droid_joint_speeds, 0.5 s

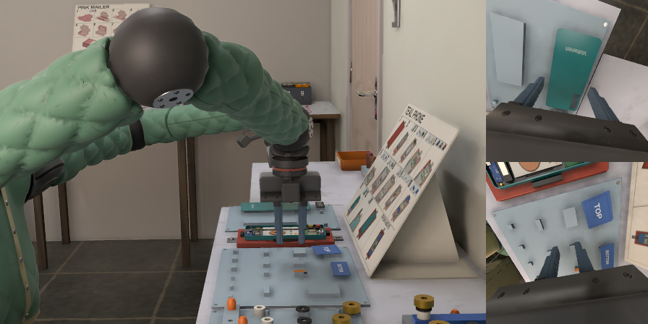R joints 117 6 -109 100 -65 71 -17, 642 211 876, 0 0 -100, 98 20 0, 30. L joints 129 93 -118 119 93 -100 41, 548 596 867, 0 0 -100, -23 97 0, 84. Torso joints 449. Camera 856 -1073 1269, -23 96 -19, 97 22 -3

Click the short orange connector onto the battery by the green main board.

[0.00, 0.25, -0.07, 0.11, -0.06, 0.00, -0.16, 0.73, 0.00, 0.00, 0.00, 0.00, 0.00, 0.00, -0.01, 0.24, -0.001]
